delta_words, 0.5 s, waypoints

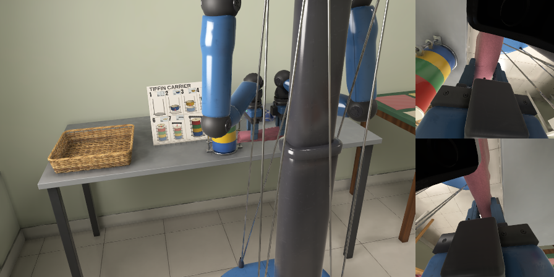R 289 573 1303, 0 100 0, -19 0 98, 28. L 164 573 1276, 0 100 0, 20 0 -98, 42. Base. Camera 715, -2 42 91, 100 4 0

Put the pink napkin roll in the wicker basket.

R right 0 close 2 L right 0 close 2 B500506500
